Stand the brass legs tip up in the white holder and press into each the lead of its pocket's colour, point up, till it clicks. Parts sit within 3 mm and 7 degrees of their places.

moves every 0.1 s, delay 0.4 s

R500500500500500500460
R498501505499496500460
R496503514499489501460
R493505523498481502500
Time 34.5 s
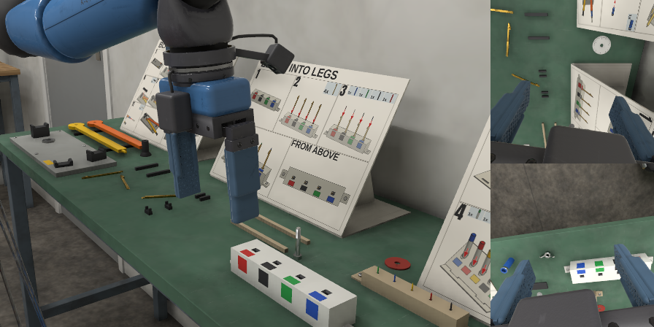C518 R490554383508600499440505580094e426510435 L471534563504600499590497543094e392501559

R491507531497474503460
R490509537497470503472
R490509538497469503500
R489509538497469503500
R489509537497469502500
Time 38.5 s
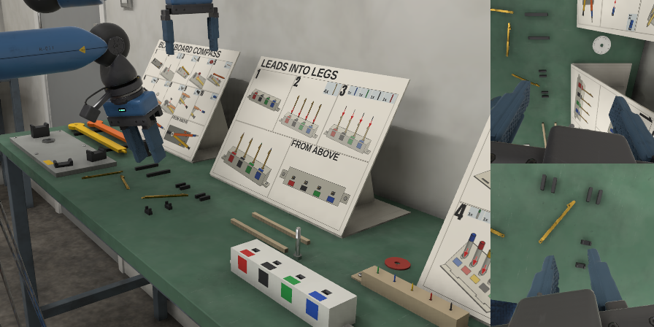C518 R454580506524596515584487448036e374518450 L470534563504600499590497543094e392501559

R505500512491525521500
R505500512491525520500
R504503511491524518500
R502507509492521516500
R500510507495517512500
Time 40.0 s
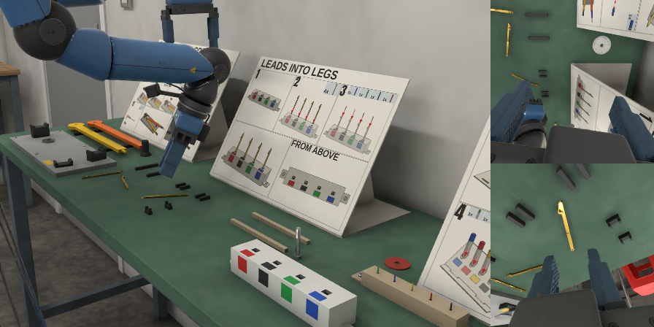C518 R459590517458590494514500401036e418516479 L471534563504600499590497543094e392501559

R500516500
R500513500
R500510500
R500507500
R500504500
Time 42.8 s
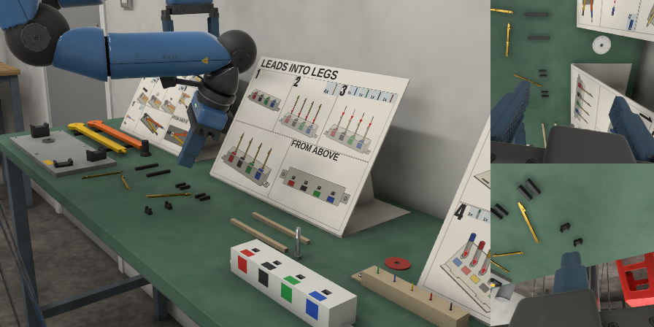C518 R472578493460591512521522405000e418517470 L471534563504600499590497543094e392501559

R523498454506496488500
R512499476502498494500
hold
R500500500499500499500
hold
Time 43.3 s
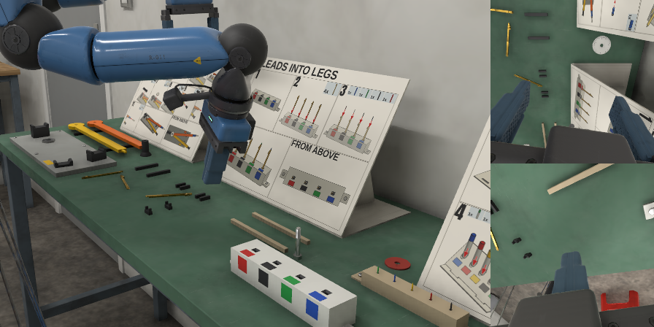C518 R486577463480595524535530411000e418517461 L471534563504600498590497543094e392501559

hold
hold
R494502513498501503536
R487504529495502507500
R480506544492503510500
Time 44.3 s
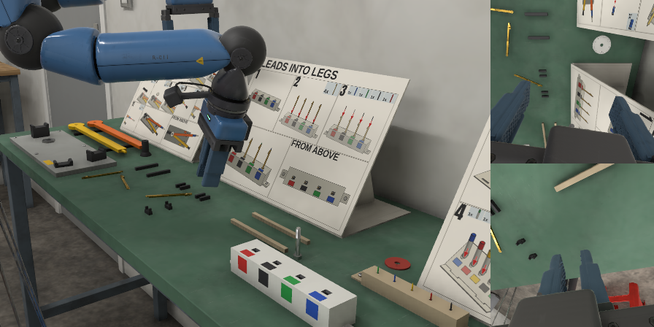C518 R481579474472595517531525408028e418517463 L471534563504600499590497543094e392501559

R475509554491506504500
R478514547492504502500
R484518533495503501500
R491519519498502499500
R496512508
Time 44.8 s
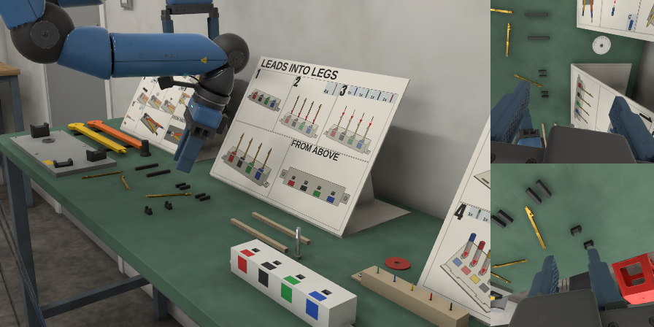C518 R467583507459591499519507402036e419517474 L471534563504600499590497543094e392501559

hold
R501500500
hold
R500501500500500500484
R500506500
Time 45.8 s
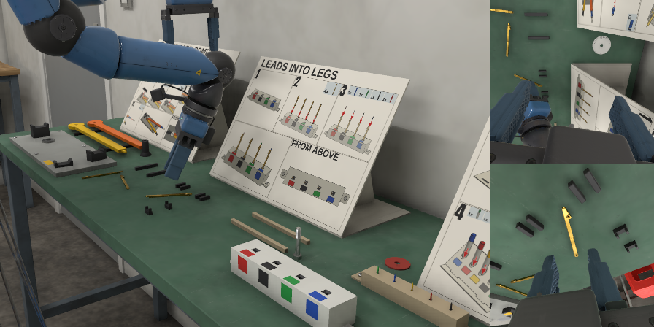C518 R461593519458591494515500401036e421515482 L471534563504600499590497543094e392501559

R500509500
R500507500
hold
R500501500
R500501500500500500480
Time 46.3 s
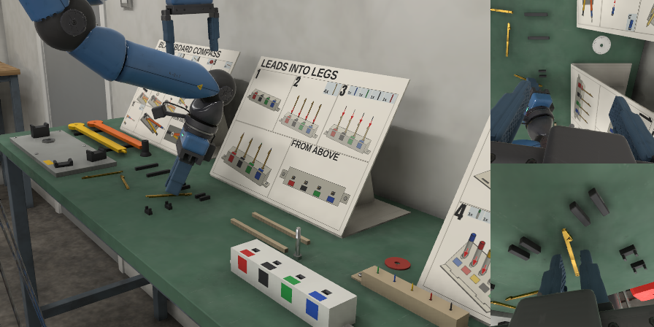C518 R461601519458591493516500401020e425513484 L471534563504600499590497543094e392501559

hold
hold
hold
hold
hold
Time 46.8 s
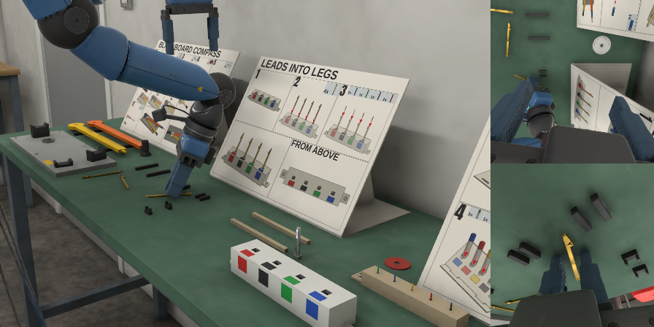C518 R461602519458591493516500401020e426512485 L470534563504600499590497543094e392501559

hold
hold
hold
hold
hold
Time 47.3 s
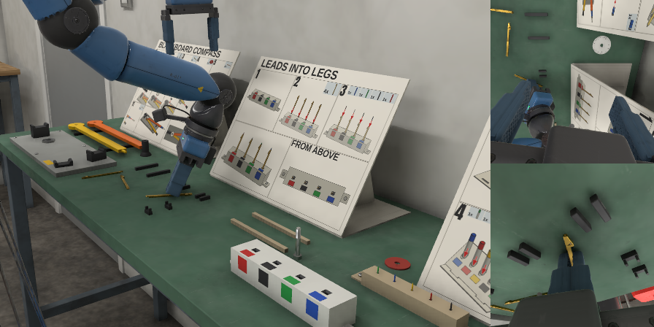C518 R461602519458591493516500401004e426512485 L471534563504600499590497543094e392501559

R499495500
R499487499
R502475494501499501500
R505465487503498502500
R511461475506497503500
R517463463508496502500
R521470455510495498500
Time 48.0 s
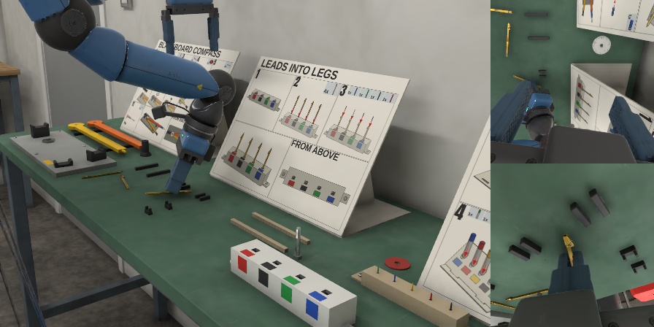C518 R461600519458591493516500401004e424513484 L471534564504600499590497543094e392501559

R523479450512495494500
R523488447512495491500
R524493446511495487500
R525495445510495484500
R524496445509494483500
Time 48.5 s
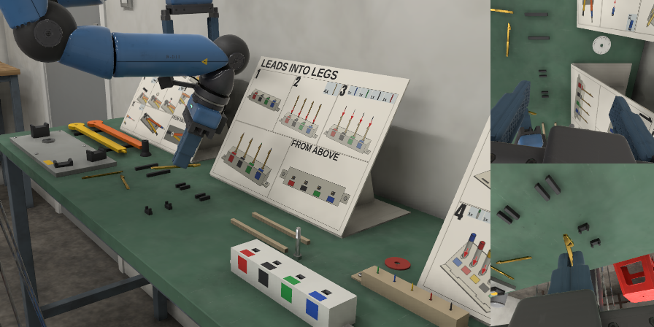C518 R468581504458591503522513403004e419517474 L471534563504600498590497543094e392501559

R524496445508494482500
R524495445507494482500
R523493445507495481500
R522492445507495480500
R521494445505496479500
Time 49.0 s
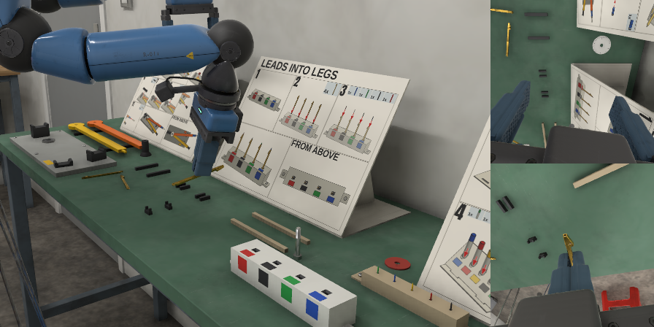C518 R481577474480596520536526410004e412519464 L471534563504600498590497543094e392501559

R521497446504497477500
R519504451502498477500
R517511457500499479500
R513516466499500482500
R508516475498501487500
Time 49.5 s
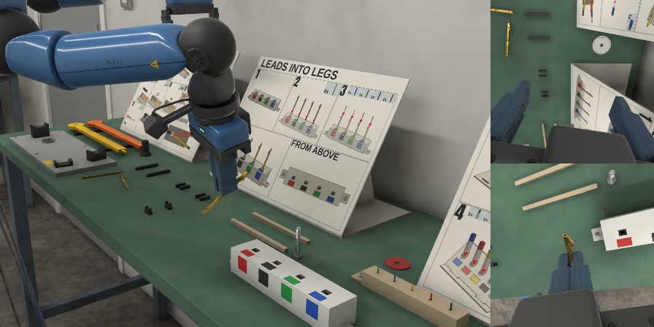C518 R493573445512594532553521418004e411519456 L471534563504600498590497543094e392501559

R504510487499501493500
hold
R500500499
hold
R500498500500500499500
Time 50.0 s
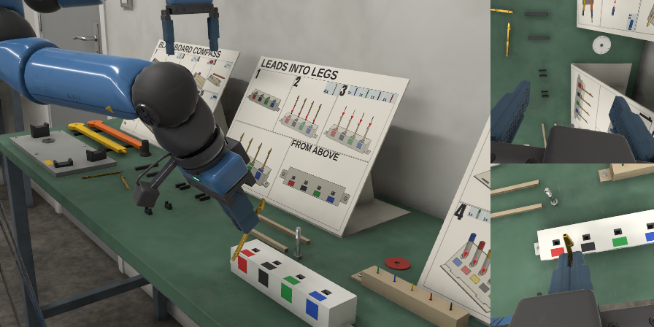C518 R500579424543584533559502419004e411518451 L471534563504600499590497543094e392501559

R500489503504499495500
R500479507509498490500
R502479514514498484500
R503485521517498479500
R502496523516500478500
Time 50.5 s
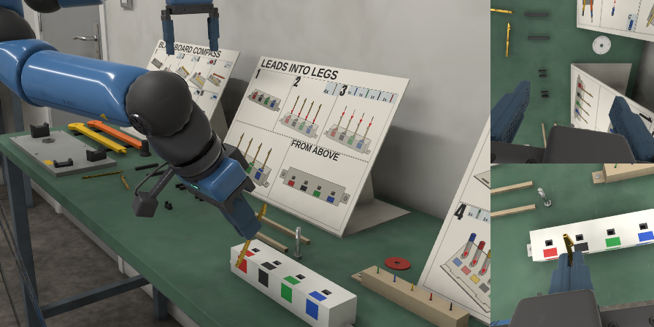C518 R501579423546582534559500419004e411518450 L471534563504600499590497543094e392501559

R501506521514502481500
R500514515509503488500
R499517508503502494500
R499511504501501498500
hold
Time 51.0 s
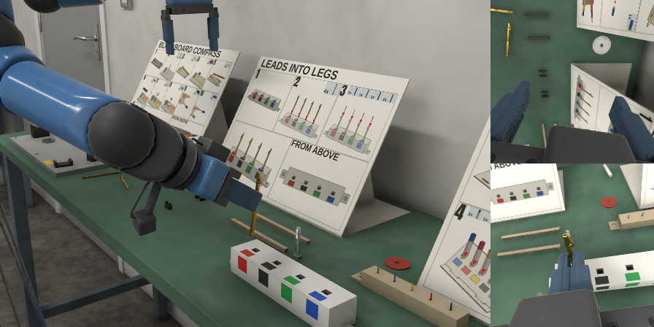C518 R502573432568551553561500421004e405519452 L471534563504600499590497543094e392501559

R500500500
hold
hold
R500501500
R500503500
R500505500
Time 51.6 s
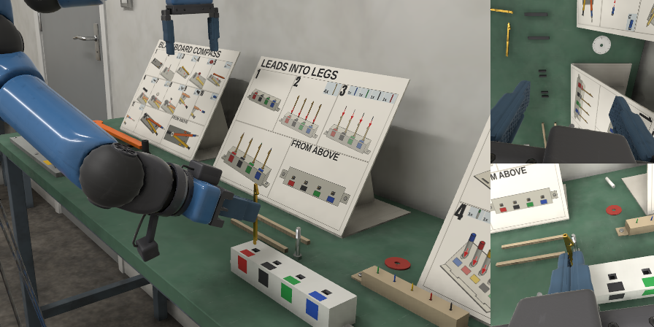C518 R502578436573542553559500419004e405519453 L471534563504600499590497543094e392501559

R500506500
R500508500
R499510500
R499511500
R500510500
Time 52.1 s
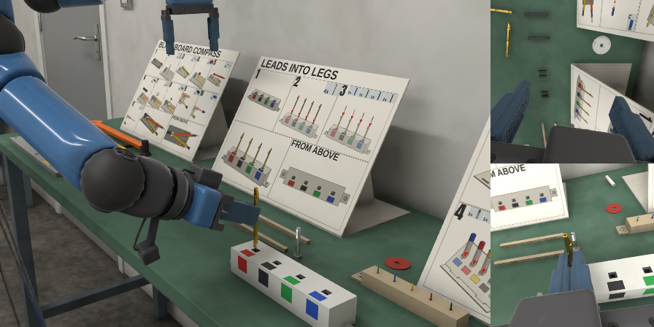C518 R502580436573542553559500419004e405519452 L471534563504600499590497543094e392501559

R500510500
R500509500
R499507500
R500505500
R500503500
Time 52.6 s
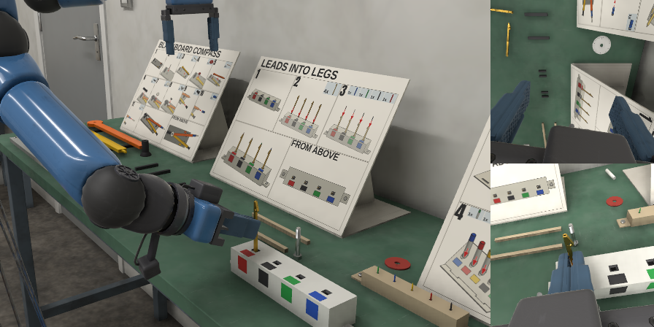C518 R502585436573542553559500419004e408519450 L471534563504600499590497543094e392501559

hold
hold
R499500500500500500518
hold
hold
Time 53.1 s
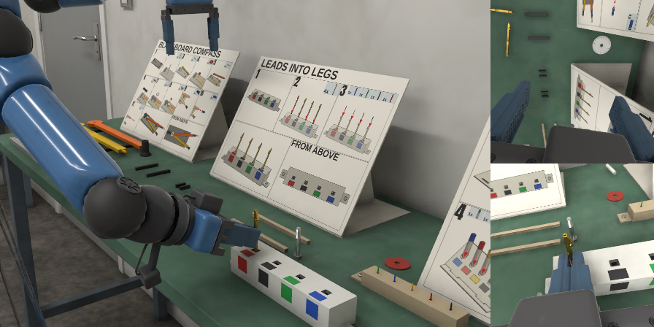C518 R502588436573542554559500419004e410518448 L471534563504600499590497543094e392501559

hold
R500500500
hold
R498498498500500500514 L495502504500498500500
R494495495 L485507510500496499500
R487490498498497501500 L473513518500493499500
R479485507496491503500 L463517526499489498500
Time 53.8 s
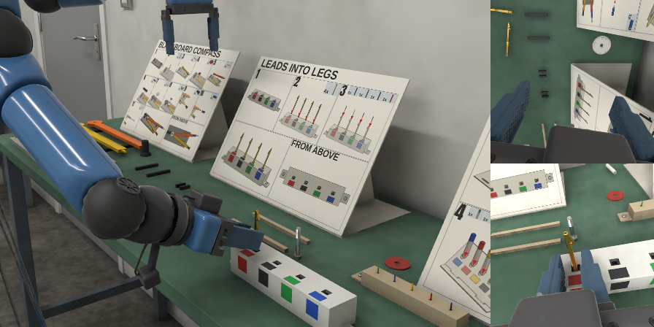C518 R502588436573542554559500419022e410518448 L471534563504600499590497543094e392501559

R473486520493485507500 L457519531499487497500
R471491532490480512500 L455520532500487496500
R471496541487477515500 L454521532501487496500
R471499542485478516500 L454521532501487496500
R472502543484479515500 L455520531501486496500
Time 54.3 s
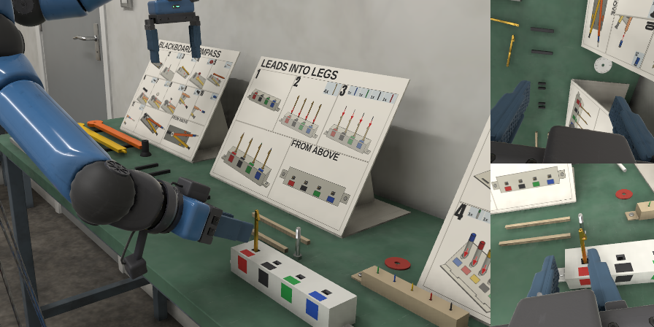C518 R495584437567547558566499425036e405519452 L458541573507600498583495555094e382508561

R473503544483480515500 L454520531502486496500
R473503547482482514500 L453520531503486495500
R473503549482483511500 L453519531503486495500
R473503550483483509500 L452518531503486495500
R473502551484483507500 L452518531504485495500
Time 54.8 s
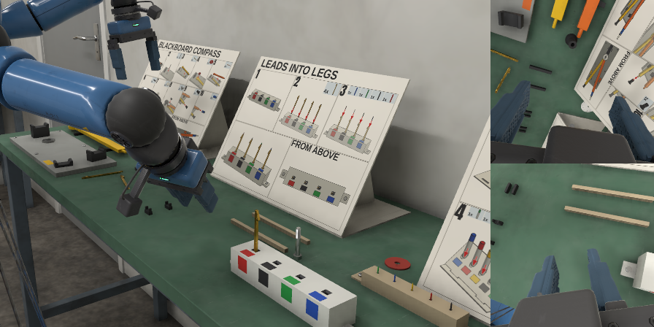C518 R479583459525577559590505456036e397521461 L433552591515599502566488574094e356518562

R471502551483483506500 L456517529505486496500
R470502550483484505500 L461514525505488496500
R470500548483484503500 L467512521505489497500
R470499547482484502500 L475509516504491498500
R470499546480485500500 L485506510503495499500
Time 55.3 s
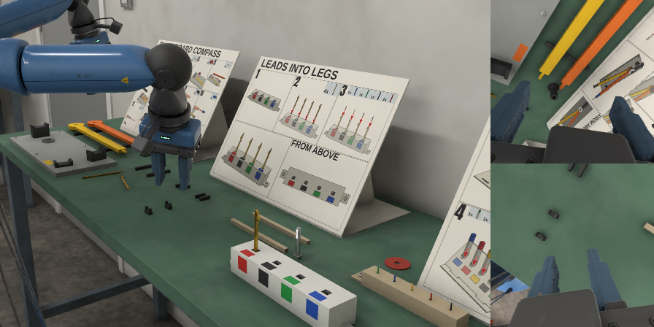C518 R465584486493595532598513483036e390521464 L407562608523596513542478588094e333521553

R471498546480485496500 L494502505
R471499547481485493500
R472500547482486492500 L500500501
R473503546485486491500
R475508542488487491500
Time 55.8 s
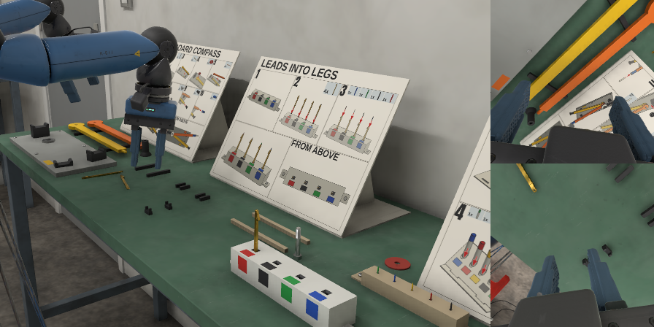C518 R449584512487599491599513507036e394521465 L393567617525594523527471592094e326520544

R479512533492489493500
R486516522496492496500
R493514511499496498500
R498507504500499499500
hold
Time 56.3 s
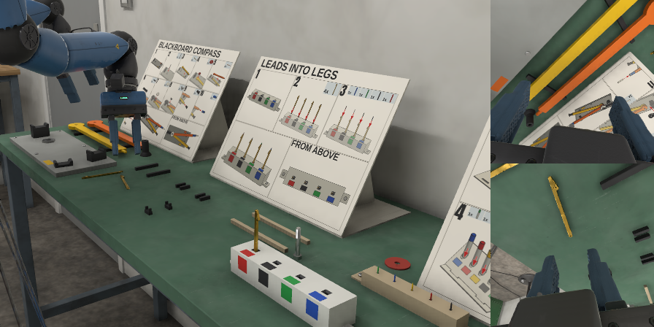C518 R435586536510592462595502530036e401519483 L393567617525594523527471592094e326520544

hold
hold
R500507500500500501484
R500514499
R500516499
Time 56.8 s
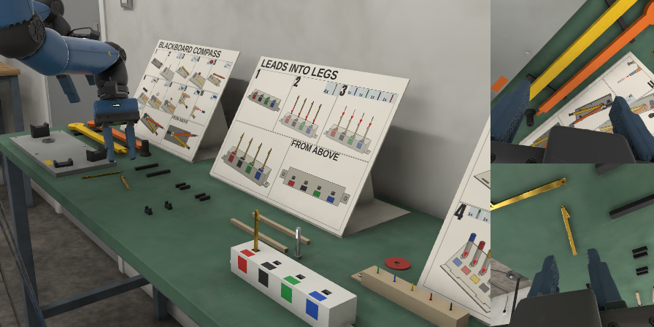C518 R432591541516590460594500535036e401517490 L393567617525594523527471592094e326520544

R500516499
R500515499
R500512499501500500500
R500509500
R500507500
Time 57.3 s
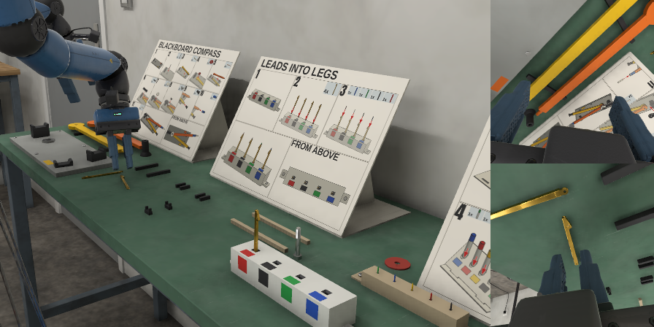C518 R432597540515590460594501535020e401516492 L393567617525594523527471592094e326520544

hold
R500501500
R500501500500500500480
hold
hold
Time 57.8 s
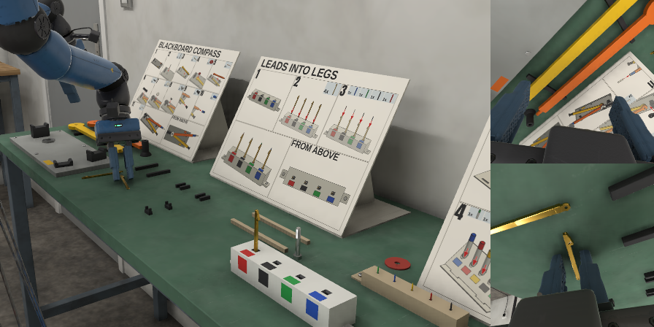C518 R432602540515591461594500535020e402515494 L393567617525594523527471592094e326520544

hold
hold
hold
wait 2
R499493499
R500484498
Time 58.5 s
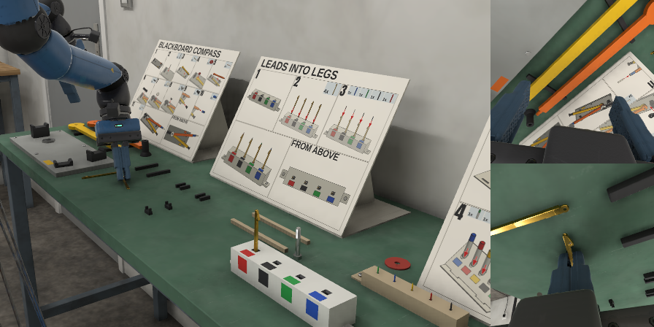C518 R432602540515591461594500535004e402515494 L393567617525594523527471592094e326520544

R505472494501502502500
R511462488502506504500
R520462476504510508500 L500499499
R529467466508513510500
R534476461511514510500
R537484459514514509500
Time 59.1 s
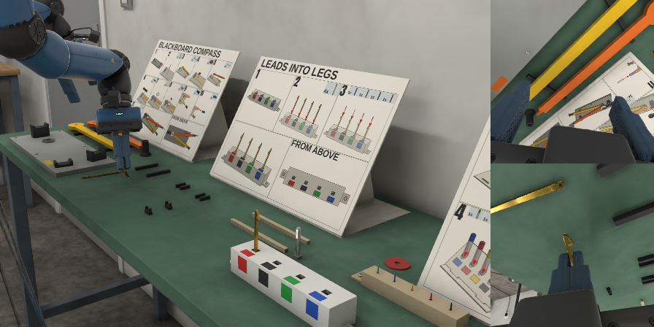C518 R434593538512592462594502533004e401517490 L393567617525594523527471592094e326520544

R538489459517515508500
R538492459519515505500
R538494458519514501500
R539495459520514498500
R539496459520515496500
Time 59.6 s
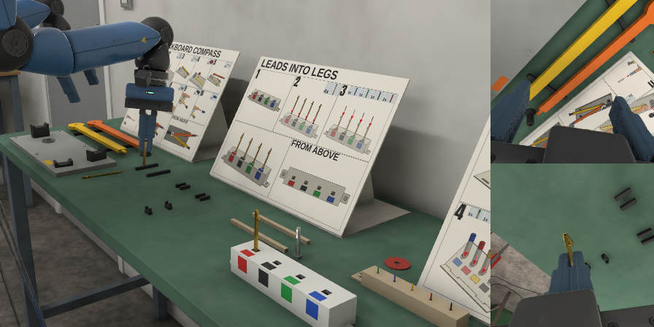C518 R450579519488598482598514511004e401520474 L393567617525594523527471592094e326520544

R540496458520515494500
R541495458520514492500
R542494457519514490500
R541493456518515489500
R540493455518515489500
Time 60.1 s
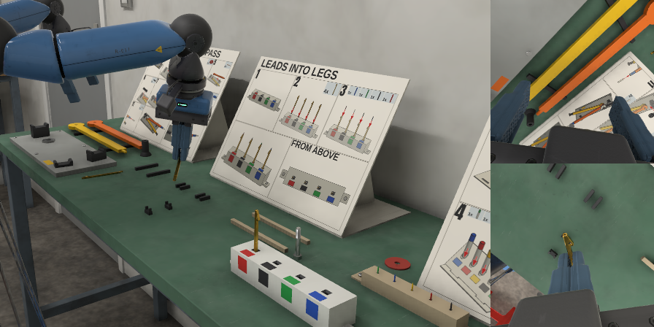C518 R471576497489596524598514490004e399521466 L393567617525594523527471592094e326520544

R538493453518515489500
R537492451518516488500
R533493450517518488500
R528496448515519489500
R523499445514520489500
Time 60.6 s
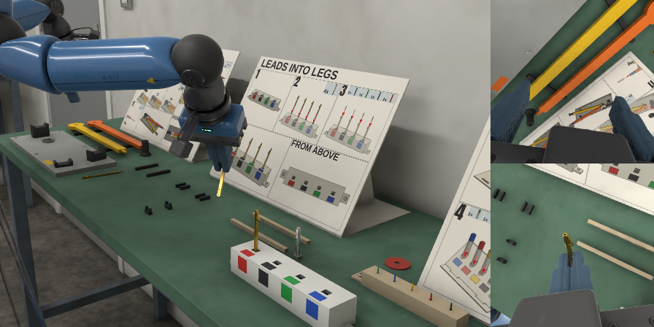C518 R492573473517581556594503467004e404520461 L393567617525594523527471592094e326520544

R518503444513521489500
R511508448510520491500
R506512456507518494500
R503516470505513497500
R501517482503508498500
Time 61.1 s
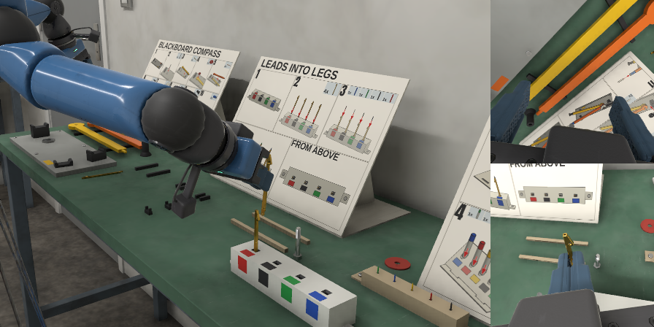C518 R507571444554554565577499437004e412518451 L393567617525594523527471592094e326520544

R500511492
hold
hold
hold
R499499501500501500500
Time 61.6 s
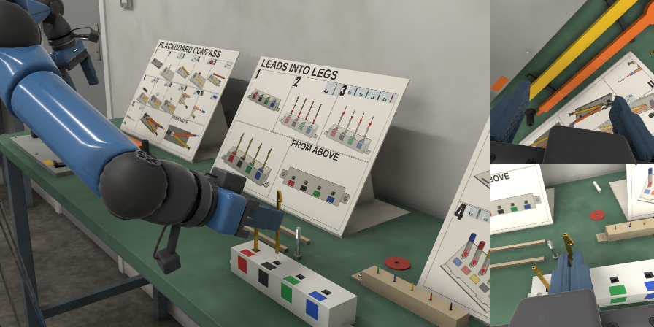C518 R509578426573542554560500420004e415516443 L393567617525594523527471592094e326520544

hold
R500501500
R500503500
R499505500
R499506500
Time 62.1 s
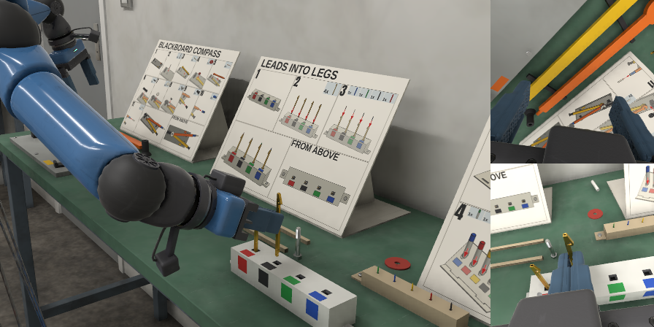C518 R509578426573542554559500419004e415516443 L393567617525594523527471592094e326520544

R500507500
R500509500
R500511500
R500511500
R500510500
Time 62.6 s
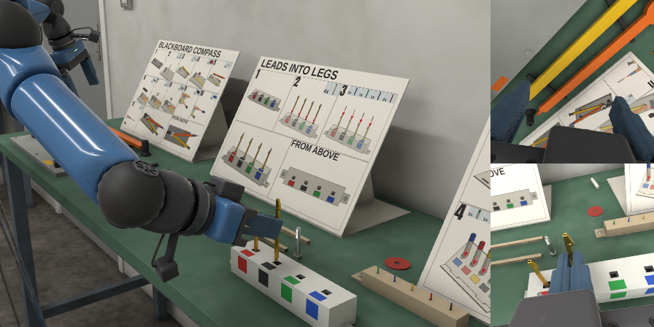C518 R509580426573542554559500419004e416515442 L393567617525594523527471592094e326520544

R499509501
R499508501
R499506500
hold
hold
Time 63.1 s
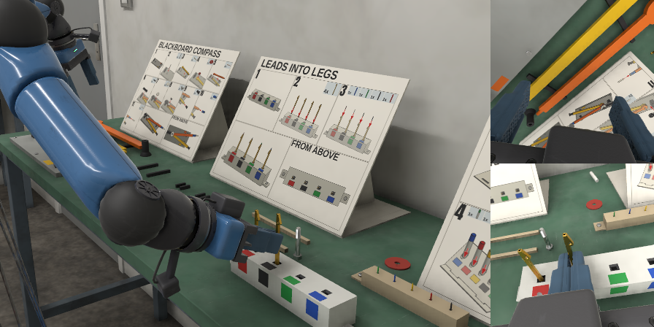C518 R509586426574542553559500419004e419513439 L393567617525594523527471592094e326520544

hold
R500500501500500500518
hold
hold
hold
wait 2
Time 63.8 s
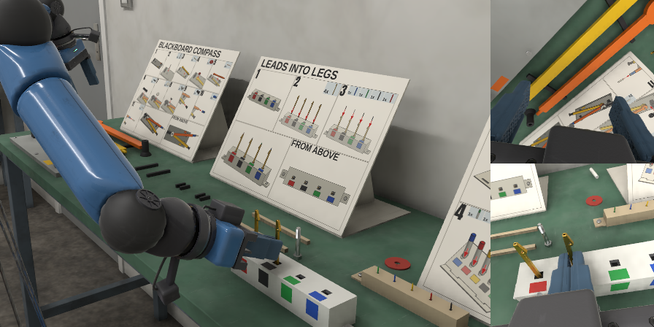C518 R509588426574542553559500419004e422512437 L393567617525594523527471592094e326520544

R495495497 L504496503499502500460
R486486492500499501500 L512488508496506500460
R481478497499496502500 L518481513493509501460
R482471510498491504500 L521476516492511502500
R484468520497489506500 L522474517491512502500
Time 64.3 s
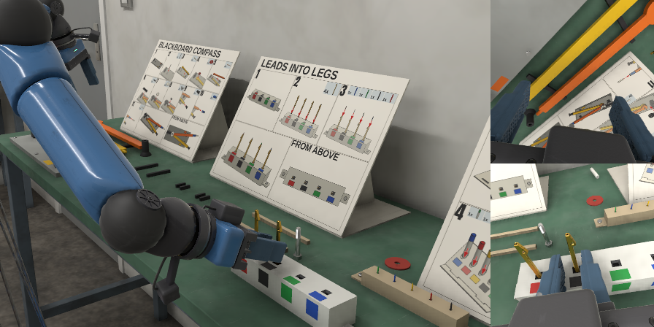C518 R509588426573542553559500419022e422512437 L393567617525594523527471592094e326520544

R486469528494489507500 L523474518491513501460
R486470537490490508500 L524474518491514501472
R486470543488491508500 L523476517492514500500
R487469547486493507500 L520481516494512500500
R488468549485494506500 L514487511496509500500
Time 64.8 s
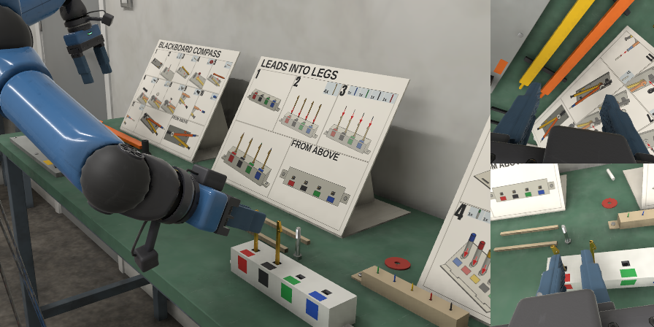C518 R501576428565548559567502426022e410517446 L403557624525596507543482589064e339521560

R488467549484494506500 L507494505
R487466548484494506500 L501498501500501499500
R486465547485494506500
R485465546485496505500
R485465546485497503500
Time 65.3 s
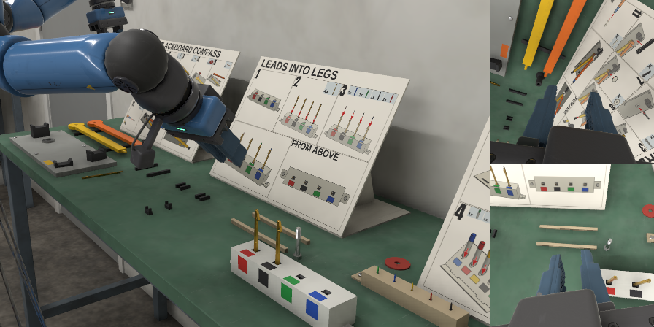C518 R494559452548570553577496436022e397521461 L414546632524596489563493578036e354516579

R486466545486498500500
R488468541488498497500
R490473534490498496500
R493480526493499497500
R495487517496499499500
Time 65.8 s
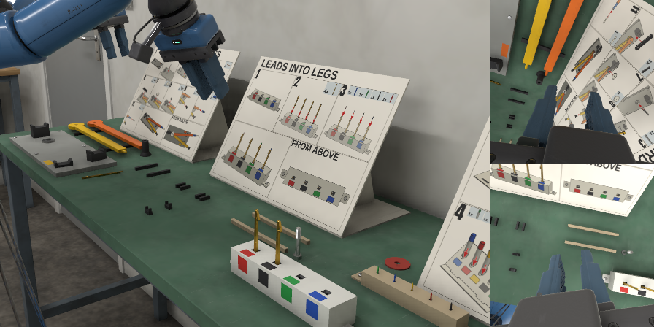C518 R486540477536588531583485446022e392521464 L415545632524596489563493577036e354515579

R498494507
R500499501500500500500
hold
L500500500
B500502500
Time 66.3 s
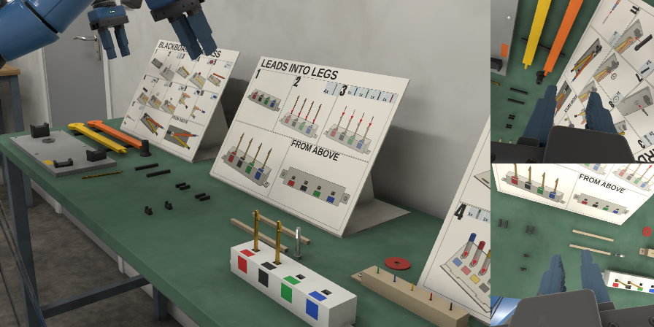C518 R481527494540590516582472451022e396521465 L415545632525596489563493577036e354515579

B499509500
B499520500
B498530500
B498538500
B497545500
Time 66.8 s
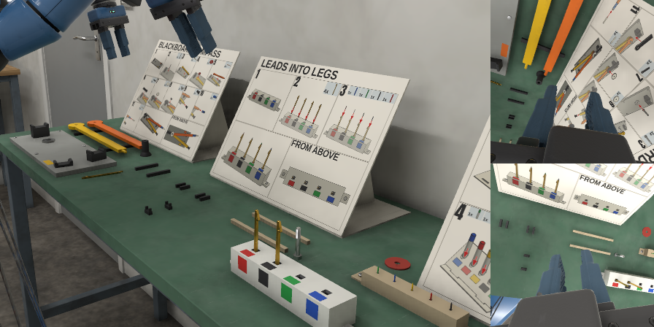C518 R481527494540590516582472451022e396521465 L415545632524596489563493577036e354515580

B497550500
R499499501 B497551500
B497549500
B497546500
B497540500
